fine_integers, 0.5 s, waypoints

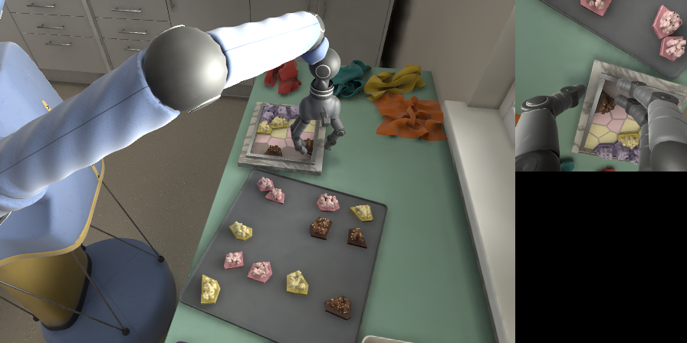R 849 29 89, -1 -2 -100, -100 5 0, 51, tips 0 -37 176, 15 36 178, -15 35 178. Base. Camera 635 -766 835, 3 69 -73, 100 -8 -3
84942,2911,8901,21512,-22696,119,5061,0,-3739,17645,1517,3598,17804,-1517,3547,17827,0,0,0

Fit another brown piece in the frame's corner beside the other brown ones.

88375,-12298,8947,27870,-14341,53,5171,0,-3746,17633,1517,3662,17794,-1517,3578,17818,-2,3,1
